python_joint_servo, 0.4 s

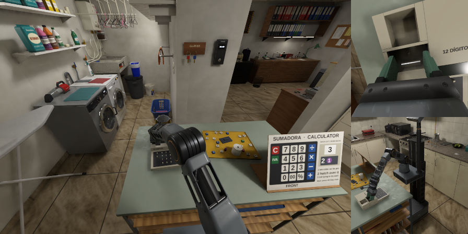R joints -24 47 79 -21 30 -141, 648 226 70, 46 1 -89, 2 -100 0, 59. Torso joints 497. Base. Camera 31 159 702, 82 -7 -57, -9 -100 0
arm.servo_j([-0.421, 0.825, 1.377, -0.368, 0.519, -2.456])
arm.gripper.move(0.059)
torso.move(0.497)
base.move(0.000, 0.000, 0.000)

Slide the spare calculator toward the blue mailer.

arm.servo_j([-0.475, 0.695, 1.609, -0.463, 0.482, -2.275])
arm.gripper.move(0.072)
